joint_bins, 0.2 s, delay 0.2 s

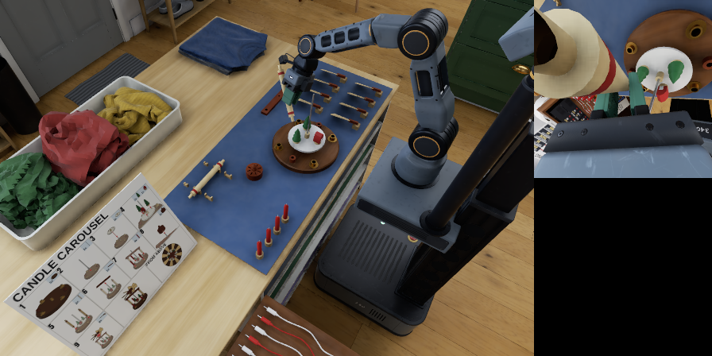R joints 3 19 105 31 53 -7, 520 56 217, 14 40 -90, -21 -88 -42, 19. Torso joints 474. Base. Camera 66 910 1083, 32 -50 -81, -84 -54 0

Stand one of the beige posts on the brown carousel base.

140 124 135 139 121 82 0 128 128 128 128
